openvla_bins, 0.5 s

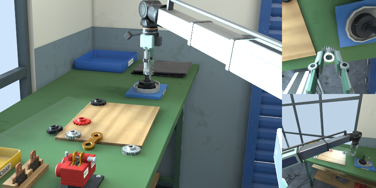R 30 -105 1666, -3 96 29, 36 -26 89, 24. Base. Camera 1350, 2 -96 -29

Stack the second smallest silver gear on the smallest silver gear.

134 92 211 127 136 131 37 128 128 128
